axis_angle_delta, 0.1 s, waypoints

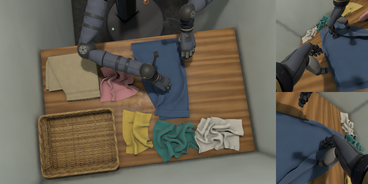R 560 -293 42, -9 -6 -99, 86 50 -11, 60, tips 15 9 125, 21 84 125, 4 85 126, -13 85 122, -27 87 109. L 515 -106 102, 9 -5 -99, -86 49 -10, 60, tips 15 -9 124, 21 -85 126, 4 -84 126, -13 -85 122, -28 -87 109. Base. Camera 609 -501 1169, -7 6 -100, 65 76 0

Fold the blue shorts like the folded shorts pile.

right position: -0.3 -1.0 -1.5; rotation: -0.03 0.07 -1.00 0.7; gripper: 5.9; thumb: 0.0 0.1 0.0; index: 0.0 0.0 0.0; middle: 0.0 0.0 0.0; ring: 0.0 0.0 0.0
left position: 0.0 0.0 0.0; rotation: 0.42 -0.09 -0.90 0.4; gripper: 6.0; thumb: 0.0 0.0 0.0; middle: 0.0 -0.1 0.0; ring: 0.0 0.0 0.0; little: 0.0 0.1 0.0
base: 0.0 0.0 0.0
